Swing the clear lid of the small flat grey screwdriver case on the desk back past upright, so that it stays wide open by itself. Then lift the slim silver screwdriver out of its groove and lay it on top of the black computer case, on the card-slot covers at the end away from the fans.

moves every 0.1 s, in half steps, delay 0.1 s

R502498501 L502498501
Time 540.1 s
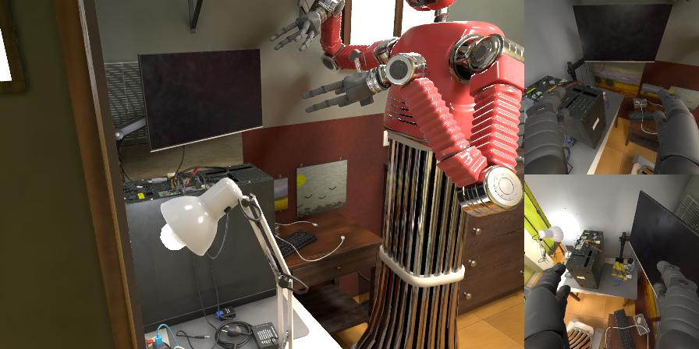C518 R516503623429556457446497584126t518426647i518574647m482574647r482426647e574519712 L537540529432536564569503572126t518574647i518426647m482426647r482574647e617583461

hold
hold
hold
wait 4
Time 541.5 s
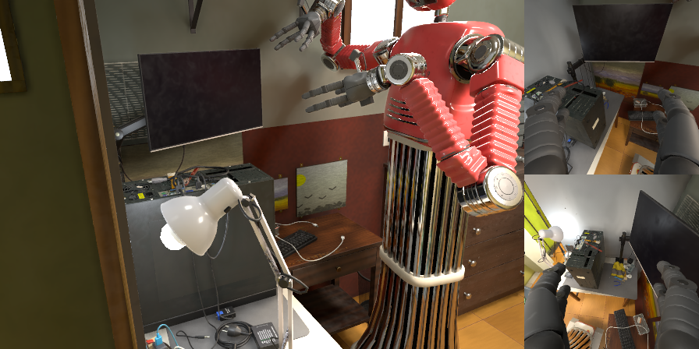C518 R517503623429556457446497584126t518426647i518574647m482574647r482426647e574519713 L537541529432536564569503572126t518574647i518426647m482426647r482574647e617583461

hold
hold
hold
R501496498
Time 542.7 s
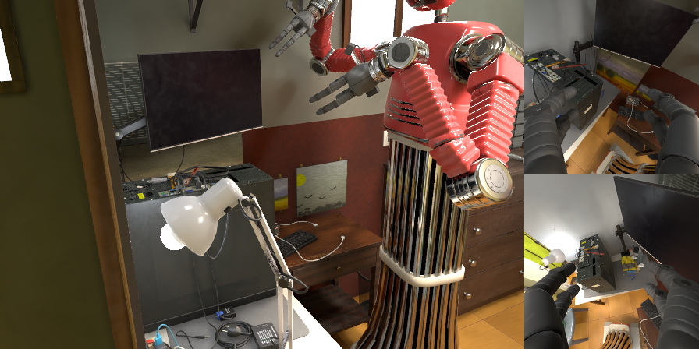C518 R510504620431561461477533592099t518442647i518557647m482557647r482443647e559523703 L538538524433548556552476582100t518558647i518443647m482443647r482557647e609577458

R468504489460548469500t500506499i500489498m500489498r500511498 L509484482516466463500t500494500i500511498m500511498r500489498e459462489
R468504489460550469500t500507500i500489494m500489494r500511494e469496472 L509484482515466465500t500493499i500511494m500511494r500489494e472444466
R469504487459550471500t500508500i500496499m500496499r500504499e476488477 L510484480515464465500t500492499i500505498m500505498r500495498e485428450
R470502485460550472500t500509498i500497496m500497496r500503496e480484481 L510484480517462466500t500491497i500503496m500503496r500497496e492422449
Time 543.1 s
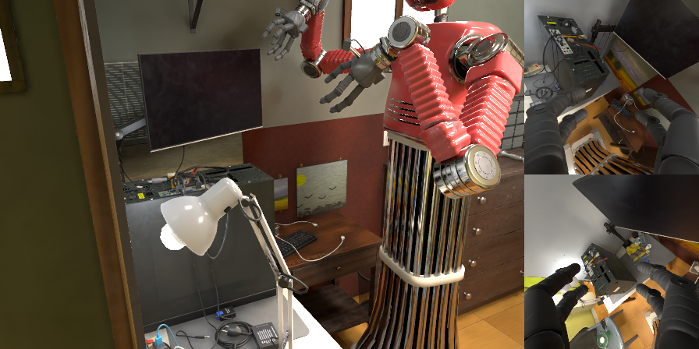C518 R502506617433566466521560577078t518449647i518543645m482543645r482457645e549523695 L540535520435561546520455587078t518551647i518457645m482457645r482543645e601568454

R470504488462552472500t500509495e480482481 L509484482516462468500t500493496i500500499m500500499r500500499e496424454
R468504489460554473500t500503500i500489496m500489496r500511496e477488475 L507482481516458468500t500497501i500511496m500511496r500489496e496420458
R469504487461554474500t500500499i500500499m500500499r500500499e481486480 L507484481515458470500t500499499i500500499m500500499r500500499e497422465
R467504486461554474500t500502499i500498500m500498500r500502500e481484480 L508484479514456471500t500496499i500503500m500503500r500497500e501424467
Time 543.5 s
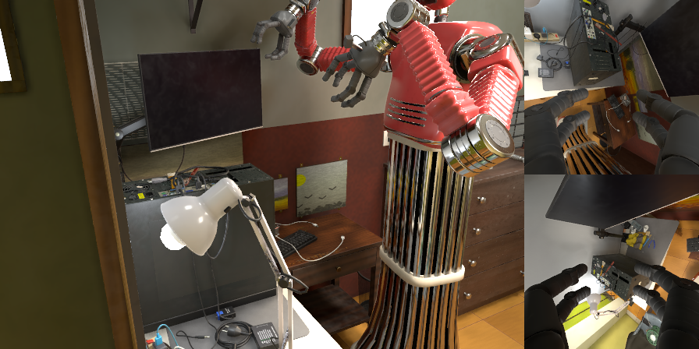C518 R495508614436571472559570541063t518459644i518538641m482538641r482462641e544520691 L541533515440572535481445581065t518542644i518461641m482461641r482539641e599551444

R466502488462556477500t500502496i500504500m500504500r500496500e485480481 L508484479513456473500t500498496i500495501m500495501r500505501e503424472
R469504487464556478500e482486478 L509484482512456475500i500497500m500497500r500503500e505426476
R469504487464558478500e483484476 L509484482511454477500e504428482
R469504487464558478500e485484477 L507484481511454478500e504432487
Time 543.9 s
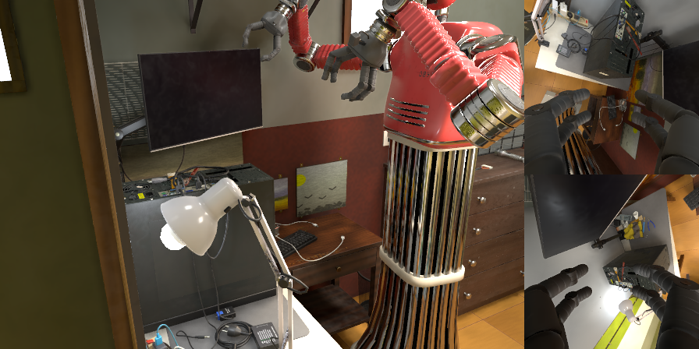C518 R487509612439576477578562492062t518460642i518538641m482538641r482462641e540516686 L543530510446581523445445563063t518540642i518461641m482461641r482539641e599534438

R468502489465558481500e483488476 L507484481511452478500e503434490
R469504487464558482500e485484477 L509484482510452480500e504436493
R469504487466558483500e486484475 L509484482507452481500e505436494
R469502487466560483500e484482474 L508484479506450483500e507436499
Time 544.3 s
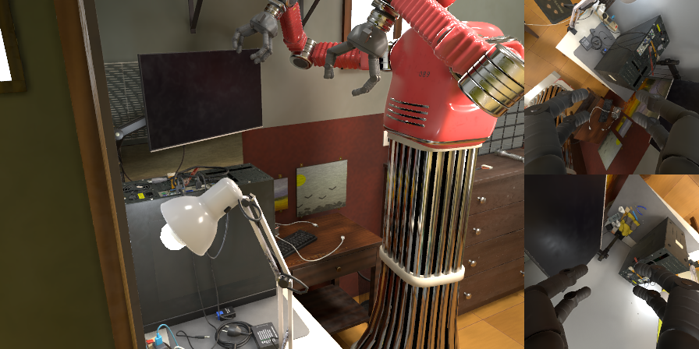C518 R480511609442580483572541444063t518460641i518539641m482539641r482461641e536513681 L544527506453588512419452534064t518540641i518460641m482460641r482540641e600519436

R468502489468562484500e485482472 L508484479505448485500e506438501
R468502489469560487500e484488470 L507484481504450488500e506444501
R472504489472552489500e486492473 L507488486503456490500e505452503
R478502491478544491500e493484483 L506490487504464493500e506460505
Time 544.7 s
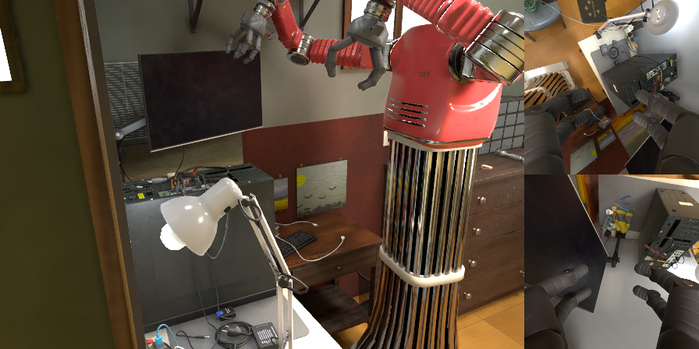C518 R472512606445583489542515410063t518460641i518539641m482539641r482461641e533509674 L546525501462592498408462499064t518540641i518460641m482460641r482540641e601506436

R486500493483534494500e495484487 L504490491503472495500e505470503
R491498496488524496500 L505492494501480498500e503480504
R496498498495512497500 L504494497498490499500e499490502
hold
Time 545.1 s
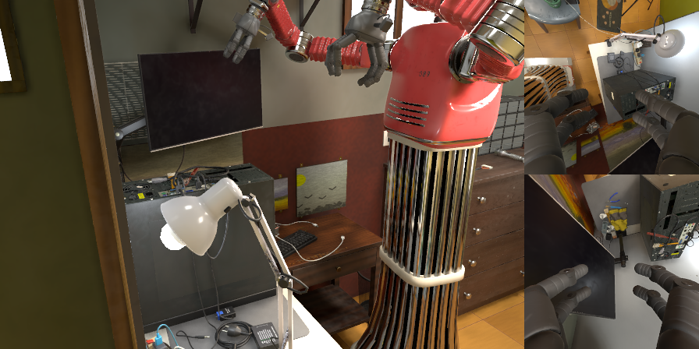C518 R468513605447585492517501401063t518460641i518539641m482539641r482461641e531507671 L547523498466594492409466477064t518540641i518460641m482460641r482540641e602499436

L502498501
hold
hold
hold
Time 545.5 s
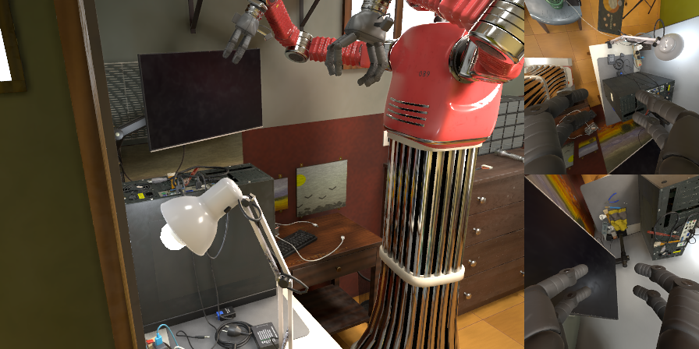C518 R468513605448585492515500401063t518460641i518539641m482539641r482461641e531507670 L547523498467594491409466476064t518540641i518460641m482460641r482540641e602498437

R502496501 L502496501
R504494502 L504496502
hold
hold
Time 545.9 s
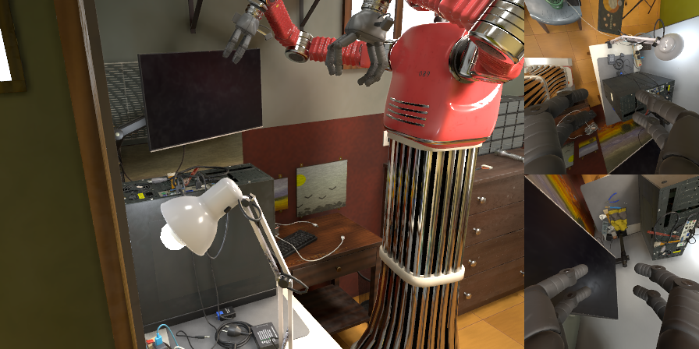C518 R468513605448585492515500401063t518460641i518539641m482539641r482461641e531507670 L547523498467594491409466477064t518540641i518460641m482460641r482540641e602498437

hold
hold
hold
R503502499e500508500 L502502501e498510499
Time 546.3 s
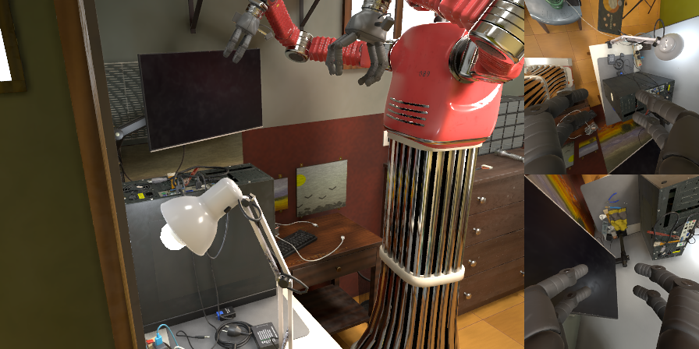C518 R468513605448585492515500401063t518460641i518539641m482539641r482461641e531507670 L547523498467594491409466477064t518540641i518460641m482460641r482540641e602498437

R503510499e498518499 L502508501e496520500
R502516501e498526499 L502516501e496528500
R502520501e498530499 L502522501e496534500
R502528501e498536499 L502528501e496540500
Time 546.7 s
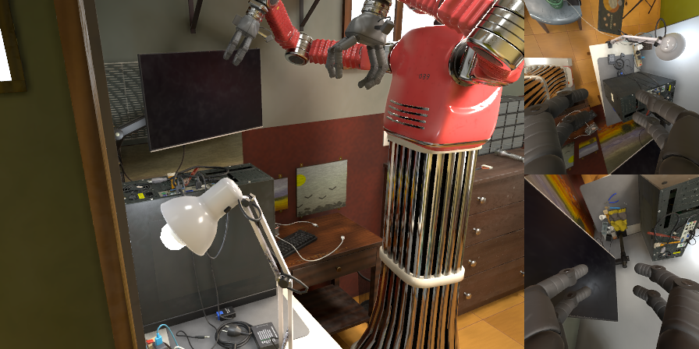C518 R468515605448585492515500401063t518460641i518539641m482539641r482461641e531510670 L547525498467594491409466477064t518540641i518460641m482460641r482540641e601502437

R502534501e498542499 L503534499e496546500
R502540501e498548499 L503540499e496552500
R502544501e498552499 L502546501e496554500
R502550501e497556501 L502550501e496558500
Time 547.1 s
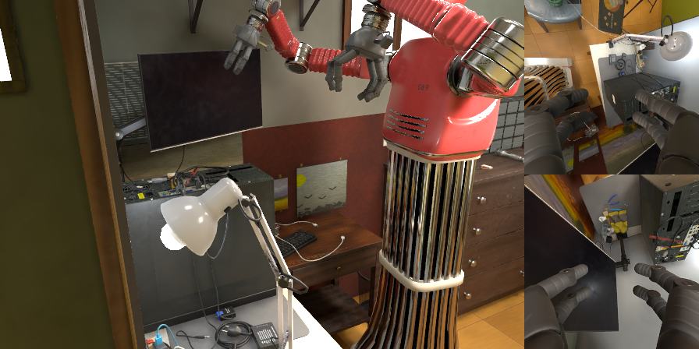C518 R468523605448585492515500401063t518460641i518539641m482539641r482461641e531519670 L547534498467594491409466477064t518540641i518460641m482460641r482540641e600512437

R500552500e499556502 L502550501e496556498
R502548501e497552501 L502548501e496554498
R503544499e497550501 L502546501e496554500
R502542501e497550501 L502544501e496552500
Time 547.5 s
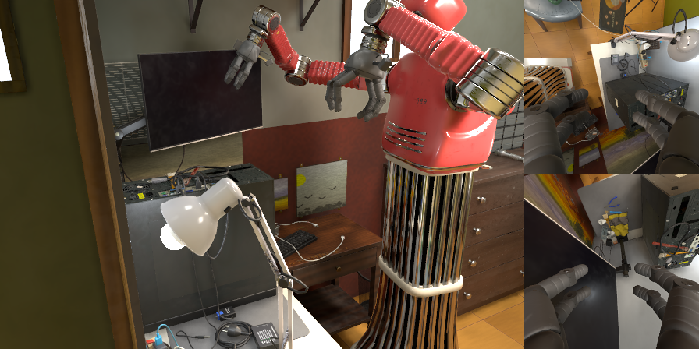C518 R468535605448585492515500401063t518460641i518539641m482539641r482461641e530531670 L547545498467594491409466477064t518540641i518460641m482460641r482540641e599524437

R502544501e497550501 L502544501501500498500e496550500
R502542501e497548501 L500540500e496548500
R502542501e496548498 L500540500e496550500
R502540501e496548498 L502542501e496550500
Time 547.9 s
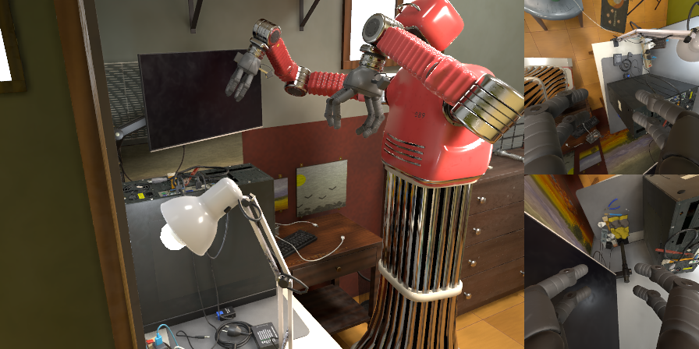C518 R468546605448585492515500401063t518460641i518539641m482539641r482461641e529541670 L547555498468594491409466476064t518540641i518460641m482460641r482540641e598535437

R503542499e496548498 L504544502e494550499
R503536499e496542500 L502536501e496544498
R500536500e497542501 L500536500e496544498
R502544501e496548500 L503542499e495550497
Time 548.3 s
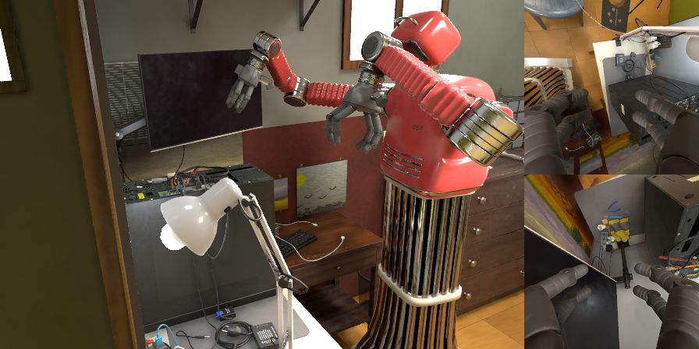C518 R468555604448585492515500401063t518460641i518539641m482539641r482461641e529551669 L547565498468594491409466477064t518540641i518460641m482460641r482540641e597545437

R502536501e496542500 L502536501e494542499
R502536501e496542500 L502536501e494542499
R502540501e496548500 L502540501e494548499
R500540500e494548499 L502540501e494548499
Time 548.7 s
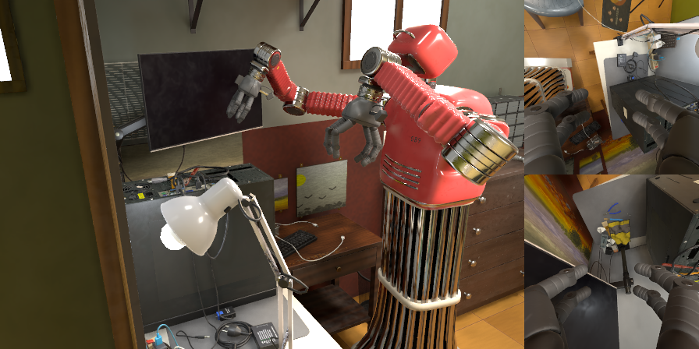C518 R468564605448585492515500401063t518460641i518539641m482539641r482461641e528561669 L547574498468594491409466476064t518540641i518460641m482460641r482540641e596555436

R500540500e494548499 L502540501e494548499
R503542499e494550499 L502542501e492550498
R502542501e494548499 L502544501e493550496
R502540501e494548499 L502542501e492548498
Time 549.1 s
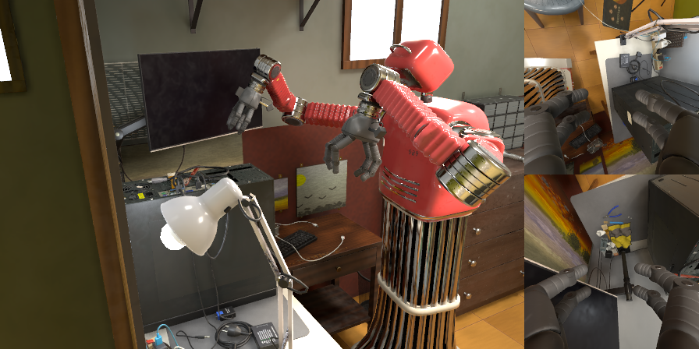C518 R468574604448585492515500401063t518460641i518539641m482539641r482461641e526572669 L547583498468594491409466476064t518540641i518460641m482460641r482540641e594565436

R502536501e494544499 L500536500e492542498
R503538499e493544501 L502536501e492544498
R502542501e493548501 L503542499e492550498
R502542501e493550501 L503542499e490550497
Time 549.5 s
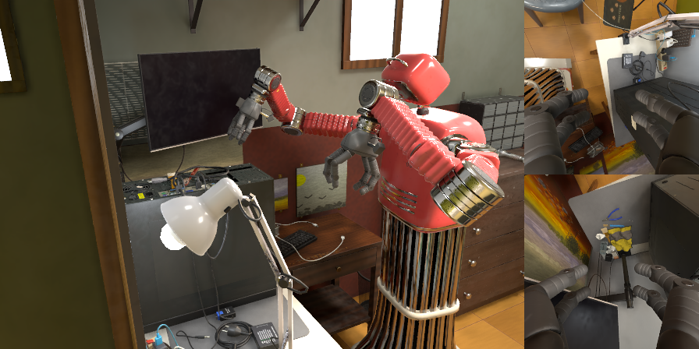C518 R468583605448585492515500401063t518460641i518539641m482539641r482461641e525582669 L547593498468594491409467476064t518540641i518460641m482460641r482540641e592575436

R502542501e491550500 L502542501e490548497
R502542501e492550498 L502542501e490546497
R502538501e492544498 L502538501e493542496
R503536499e491544500 L502538501e493540496
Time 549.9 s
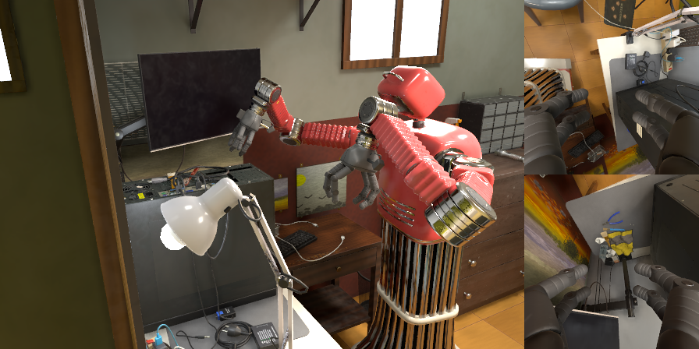C518 R468593605448585492515500401063t518460641i518539641m482539641r482461641e523593669 L547603498468594491409466476064t518540641i518460641m482460641r482540641e590586435

R503538499e491546500 L502540501e493540496
R502540501e491550500 L502540501e493542496
R502538501e492546498 L502538501e493540496
R502530501e492538498 L502530501e495532497
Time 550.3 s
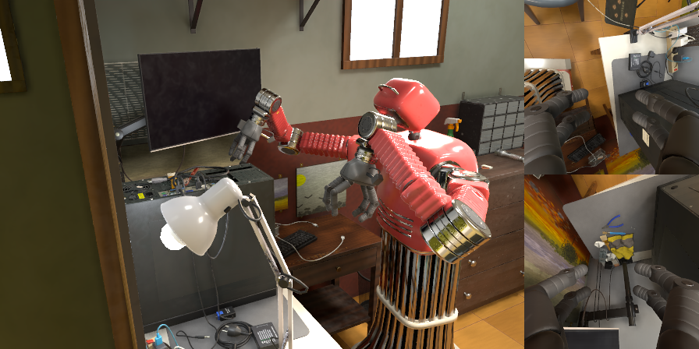C518 R468602605448585492515500401063t518460641i518539641m482539641r482461641e522603669 L547612498468594491409467476064t518540641i518460641m482460641r482540641e588595435

R503528499e492536498 L503528499e496530496
R503528499e492538498 L503528499e495530497
R502524501e492534498 L502526501e493528496
R504520502e490532497 L504520502e490526497
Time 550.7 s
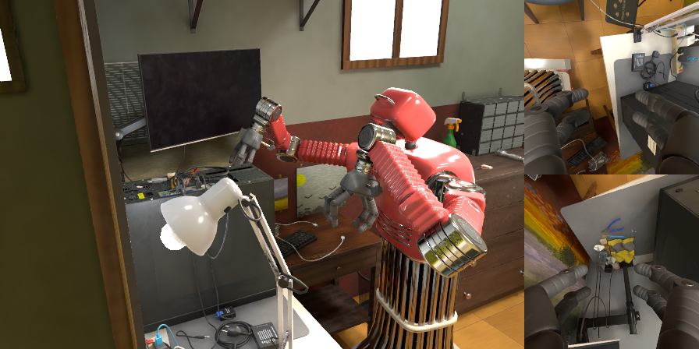C518 R468609604448585492515500401063t518460641i518539641m482539641r482461641e520611669 L547619498468594491409466476064t518540641i518460641m482460641r482540641e587602434

R504512502e491526496 L502512501e491520500
Re495516497 L502506501e496512500
hold
hold
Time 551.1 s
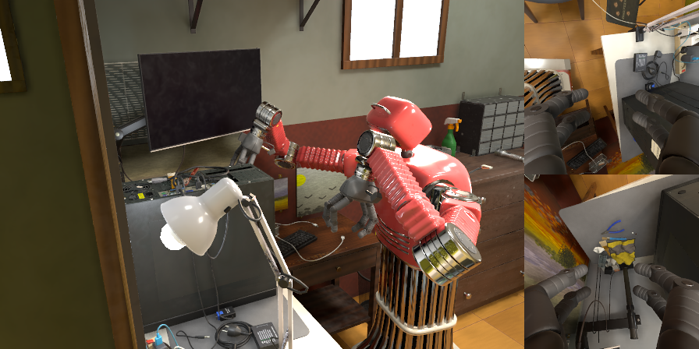C518 R468613605448585492515500401063t518460641i518539641m482539641r482461641e518616668 L547623498468594491409466476064t518540641i518460641m482460641r482540641e585606434

R502500501500500500500
L502500501
hold
R502500501
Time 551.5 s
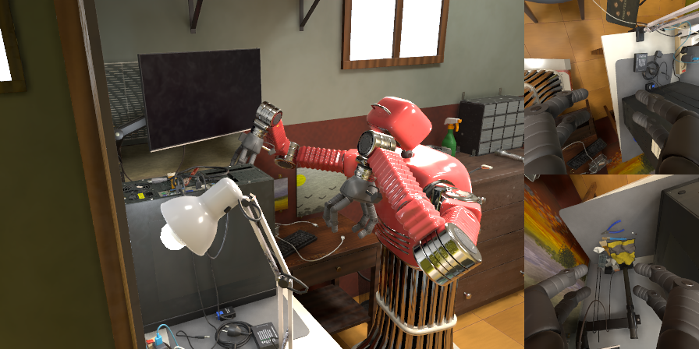C518 R468613605448585492515500401063t518460641i518539641m482539641r482461641e518616668 L547623498468594491409467476064t518540641i518460641m482460641r482540641e585606434

R500508500e496514498 L500506500e499510497
R500522500e494526499 L500520500e497522496
R498534499e493534501 L498532499e493534496
R498540499e493538505 L500540500e494540495
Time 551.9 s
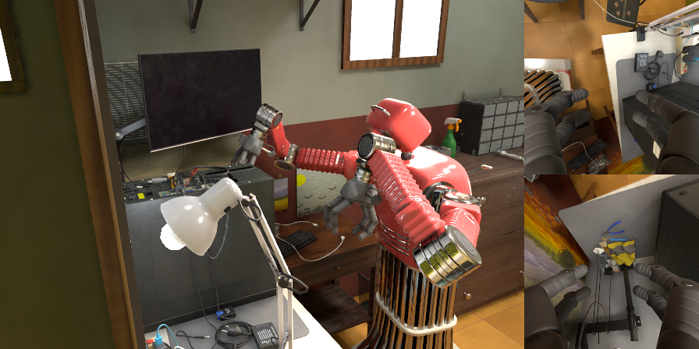C518 R468615605448585492515500401063t518460641i518539641m482539641r482461641e517619668 L547625498468594491409467476064t518540641i518460641m482460641r482540641e585608434

R500548500501500498500e494542508 L502548501e492544494
R502546501e494542508 L500546500e492544494
R502540501e494538508 L500540500e491540496
R502534501e493536505 L502534501e491536496
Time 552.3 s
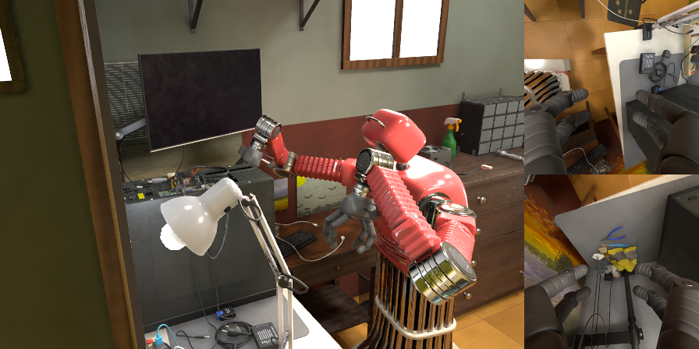C518 R467626604449586493515501401063t518460641i518539641m482539641r482461641e516628669 L546636498468594491409467476064t518540641i518460641m482460641r482540641e583617433

R500532500e493534505 L502530501501500498500e491532496
R500534500e493534505 L502534501e491536496
R502532501e493534505 L502532501e491534496
R502530501e493532505 L502530501e491532496
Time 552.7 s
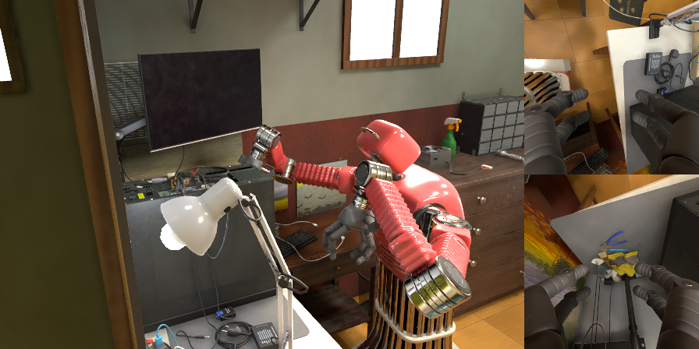C518 R467634604449585493515501401063t518460641i518539641m482539641r482461641e514635670 L547644498468594492409467476064t518540641i518460641m482460641r482540641e581625432

R502528501e493530505 L502530501e490532497
R503530499e493532505 L503530499e490532497
R503530499e491532505 L503530499e490532497
R502534501e491534505 L502534501e488534496
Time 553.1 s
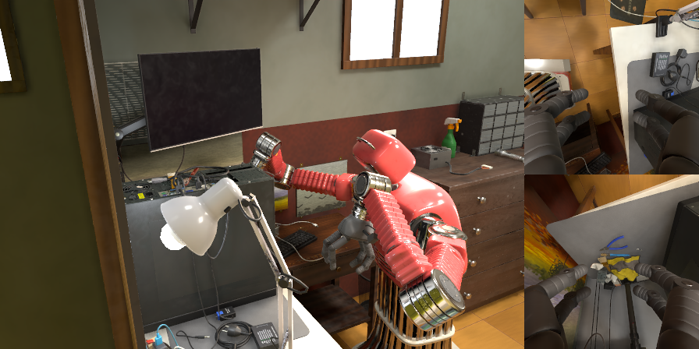C518 R467642604448585493515500401063t518460641i518539641m482539641r482461641e513642671 L547651498468594492409467476064t518540641i518460641m482460641r482540641e579631431

R502536501e492536507 L502538501e487536496
R502534501e492536507 L502536501e487538496
R504532500e493536505 L503534499499500502500e487534496
R504524500499500502500e493530505 L502528501e488528496
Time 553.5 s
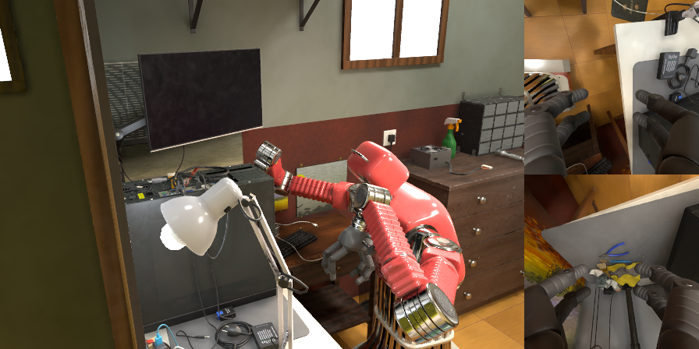C518 R468650605449586493515501401063t518460641i518539641m482539641r482461641e511650672 L547660498468594492409467476064t518540641i518460641m482460641r482540641e576639430

R505516503e490526502 L505518503e487524500
R504504502e493516501 Le489512499
L504498500499500502500
R504494500
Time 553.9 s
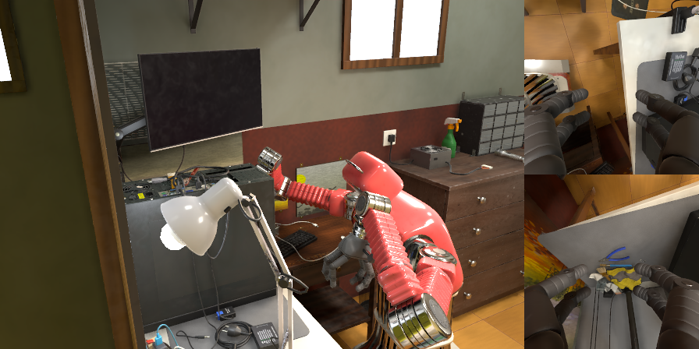C518 R468654605448585492515500401063t518460641i518539641m482539641r482461641e509655673 L547664498468594491409467477064t518540641i518460641m482460641r482540641e574644430

hold
L497502501501500498500
R500500500 L500500500
R487502500499502502500e504498506 L502498501
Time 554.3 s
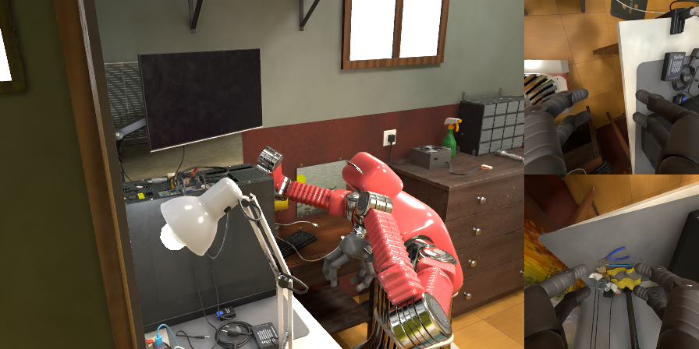C518 R468654605448585492515500401063t518460641i518539641m482539641r482461641e509654672 L547664498467594491409466476064t518540641i518460641m482460641r482540641e574644430

R468508502e508490511
R445514504500504500500e508484511
R425518503500508500500e506474505
R409522504499510502500e498484495
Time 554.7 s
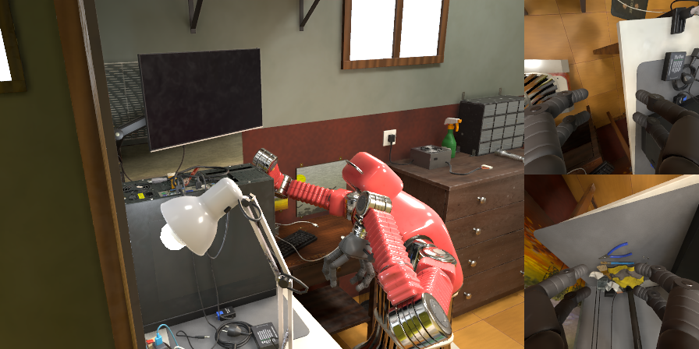C518 R461656605448585493513500401063t518460641i518539641m482539641r482461641e510652674 L547664498467594491409466476064t518540641i518460641m482460641r482540641e574644430

R403524506499510502500e487502480
R398526503499508502500e481508471
R396526502499508502500
R395526504500510504500
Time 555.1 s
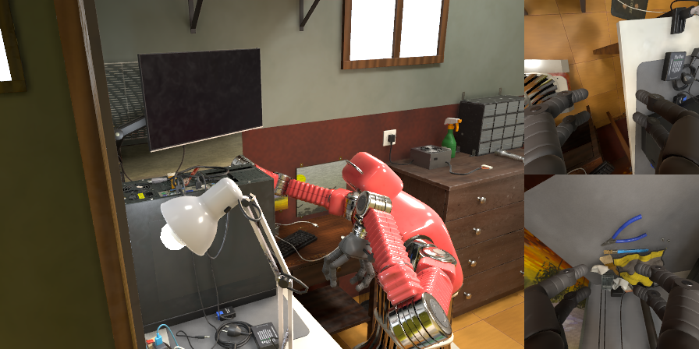C518 R440662606447585497506500400063t518460641i518539641m482539641r482461641e508651670 L547664498467594491409466476064t518540641i518460641m482460641r482540641e574643430

R395528504500510504500
R396528502501510503500
R399528501499508502500
R405528502
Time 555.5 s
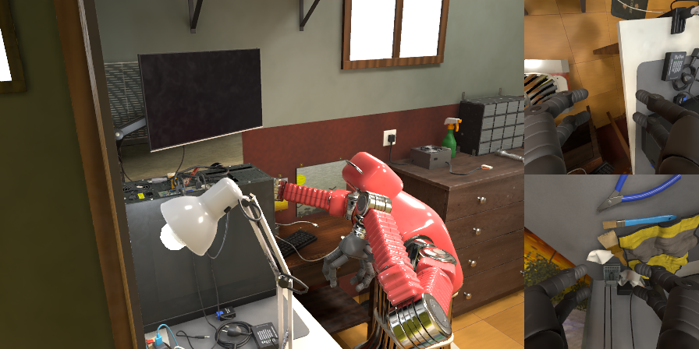C518 R417668607446584501499500400063t518460641i518539641m482539641r482461641e502652659 L547664498467594491409466476064t518540641i518460641m482460641r482540641e574644430

R413526504501502503500
R426522501
R437518500
R449516499
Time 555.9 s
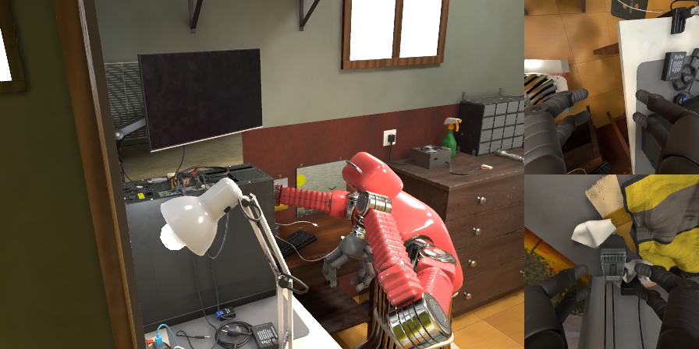C518 R398674608446584502497500400063t518460641i518539641m482539641r482461641e498651644 L547664498467594491409466476064t518540641i518460641m482460641r482540641e574643430

R462510499
R479506498
R492500498
hold
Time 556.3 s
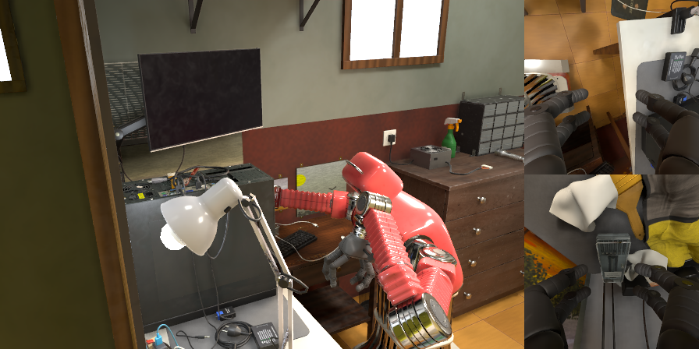C518 R389677608446584502497500400063t518460641i518539641m482539641r482461641e496649632 L547664498467594491409466476064t518540641i518460641m482460641r482540641e574643430

hold
hold
R502498501
R501500498t500501499i500500499m500500499r500500499
R499506497500502500500
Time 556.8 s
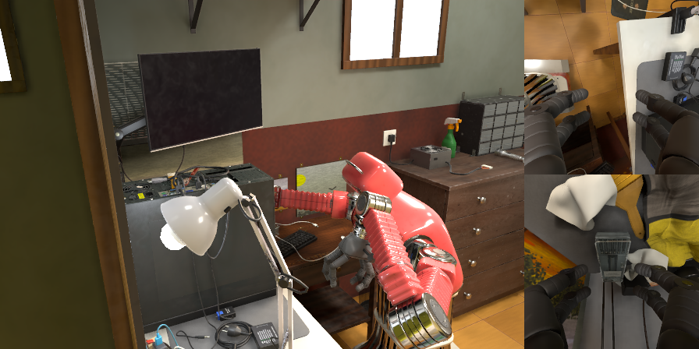C518 R388677608446584502497500400063t518460641i518539641m482539641r482461641e496649632 L547664498467594491409466476064t518540641i518460641m482460641r482540641e574644430

R497512496t500502498i500499499m500499499r500501499
R497520496t500504500i500495500m500495500r500505500
R501526498t500501498i500498497m500498497r500502497
R502528501t500502500i500496499m500496499r500504499
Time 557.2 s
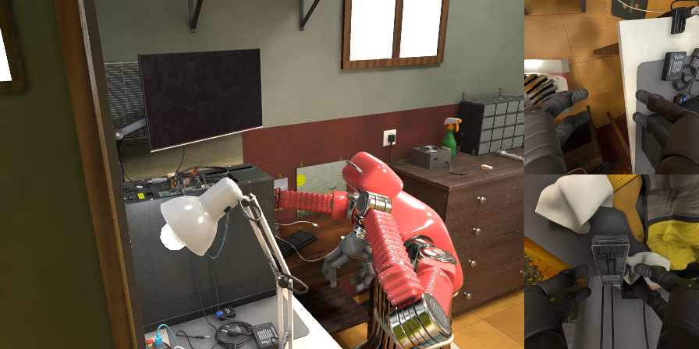C518 R388680607446584502496500400060t518462639i518538640m482538640r482462640e496650631 L547664498467594491409466476064t518540641i518460641m482460641r482540641e574644430

R502522501t500498500i500502499m500502499r500498499
R502518501t500502496i500499496m500499496r500501496
R501512503t500503493i500497493m500497493r500503493
R502510501t500504493
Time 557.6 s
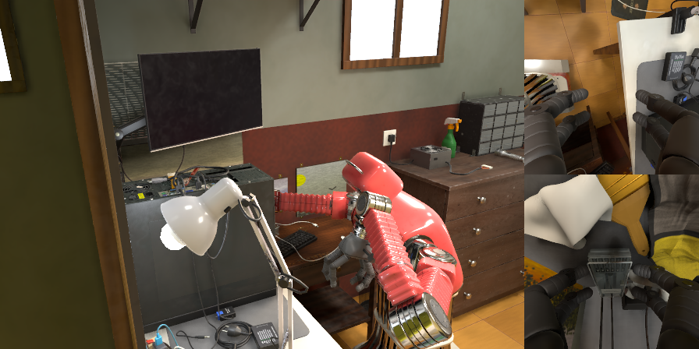C518 R388686607446584502496500400057t518463638i518536638m482536638r482464638e496654633 L547664498467594491409466476064t518540641i518460641m482460641r482540641e574644430

R501506498t500503496i500497496m500497496r500503496
R501502498t500503498
Rt500505499i500497499m500497499r500503499
Rt500508499i500496499m500496499r500504499
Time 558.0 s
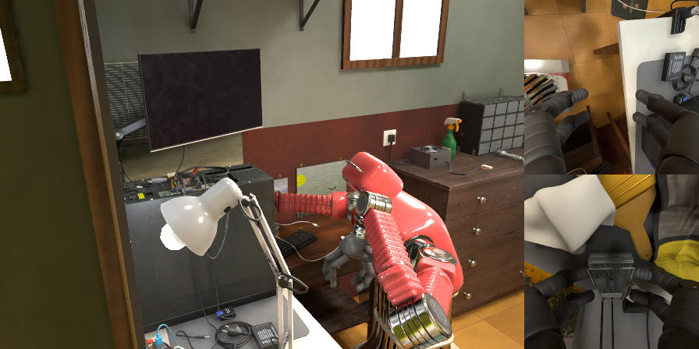C518 R388688608446584503496500400049t518466631i518532631m482532631r482468631e496655633 L547664498467594491409466476064t518540641i518460641m482460641r482540641e574644430

Rt500509500i500495500
Rt500497501i500498500m500495500r500505500
Ri500499500m500495500r500505500
Rm500495500r500505500
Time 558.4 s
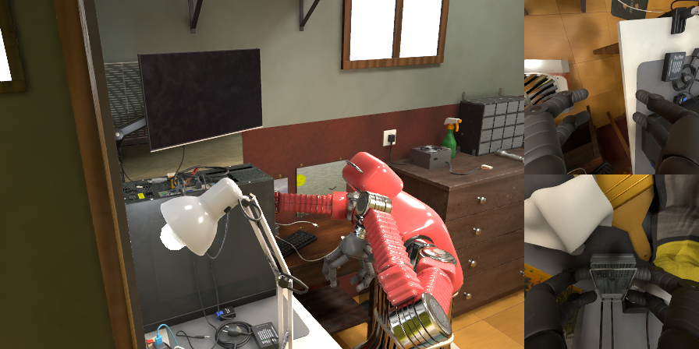C518 R388688607446584502496500400042t518472631i518531631m482529630r482471630e496655633 L547664498467594491409466476064t518540641i518460641m482460641r482540641e574644430

Rt500507497i500492497m500494497r500507497
Rt500514495i500483493m500484493r500516493
Rt500519492i500475488m500476487r500525487
Ri500475488m500474486r500526486
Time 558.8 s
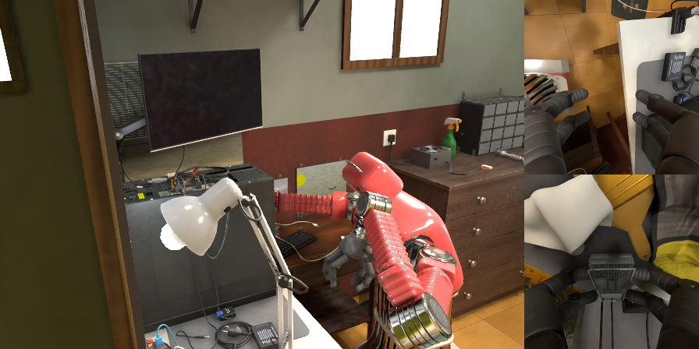C518 R388688607446584502496500400041t518472630i518529630m482527631r482473631e496655633 L547664498467594491409466476064t518540641i518460641m482460641r482540641e574644430

Rt500514494i500479490m500477488r500523488
R502498501t500512495i500483493m500481491r500519491
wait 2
Rt500513495i500481492m500479490r500521490
Rt500515494i500478490m500477488r500523488
Rt500516492i500476488m500474486r500526486
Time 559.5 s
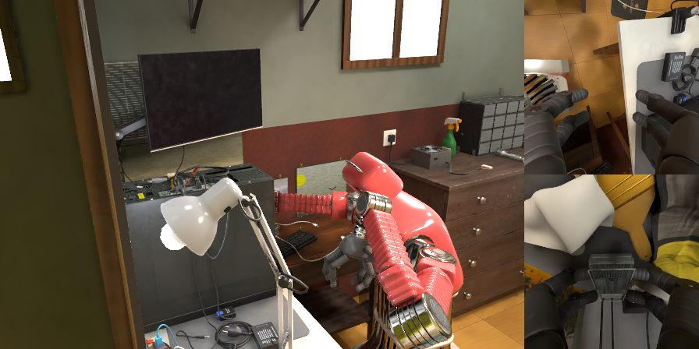C518 R388688607446584502496500400040t518472630i518528630m482527631r482473631e496655633 L547664498467594491409466476064t518540641i518460641m482460641r482540641e574644430

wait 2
Rt501515494i500478490m500476488r500524488
Rt501513495i500481492m500479490r500521490
R500494500t500515494i500478490m500476488r500524488
R500490500t500516492i500476488m500474486r500526486
R502482501t500515493i500479490m500477488r500524487
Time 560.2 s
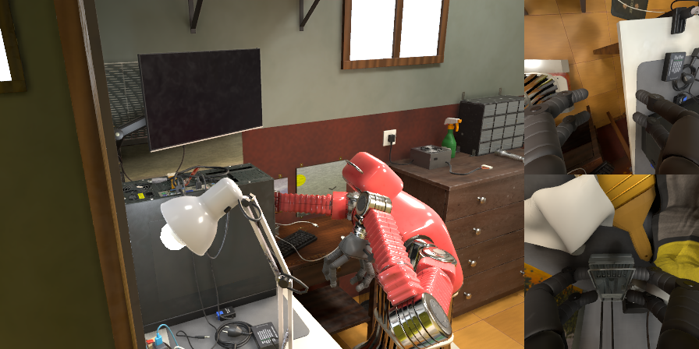C518 R388688607446584503496500400040t519472631i518528630m482527630r482473631e496655633 L547664498467594491409466476064t518540641i518460641m482460641r482540641e574644430

R502476501t500511495i500483493m500481491r500519491
R503470499
R505468498
R506468501t500513495i500481492m500479490r500522489
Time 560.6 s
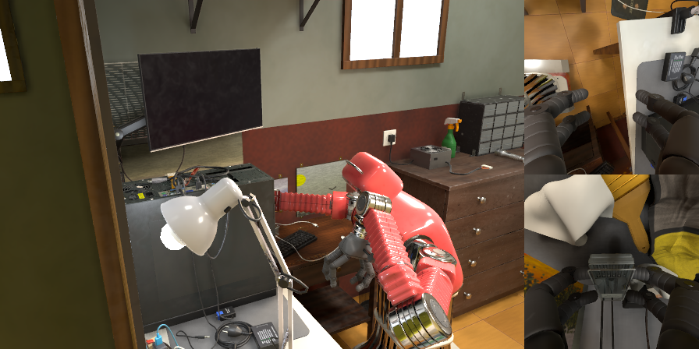C518 R388684607446584502496500400040t519472631i518528630m482527631r482473631e496653632 L547664498467594491409466476064t518540641i518460641m482460641r482540641e574644430

R508474502t500515493i500478490m500477488r500524487
Rt500517492i500476488m500474486r500526485
R502492501
Ri500476489r500526486
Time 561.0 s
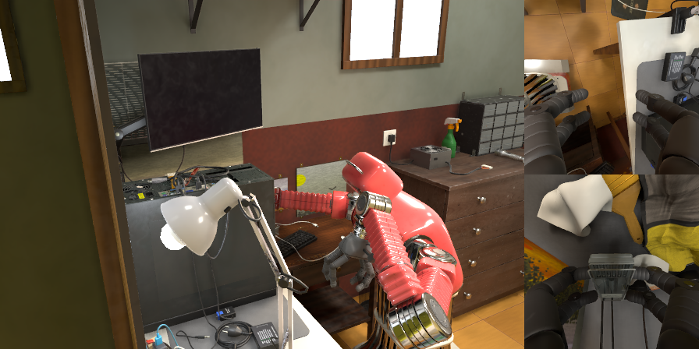C518 R389680607446584502496500400040t519472631i518528630m482527630r482473631e496651633 L547664498467594491409466476064t518540641i518460641m482460641r482540641e574644430

R503494499
hold
hold
R518490500499494502500
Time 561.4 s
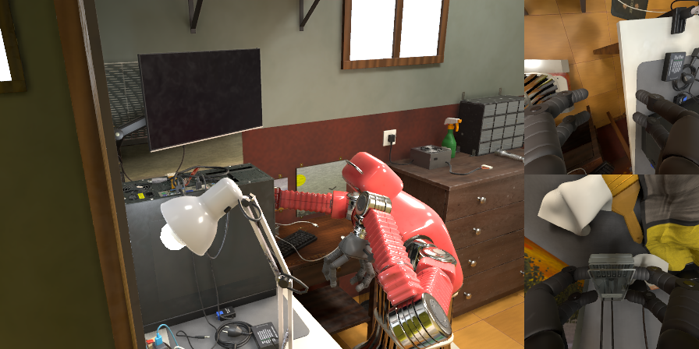C518 R389680607446584502496500400040t519472631i518528630m482527630r482473631e496650633 L547664498467594491409466476064t518540641i518460641m482460641r482540641e574644430

R539482497499488502500
R561474499500482500500
R578470496500476500500
R589472495498472499500
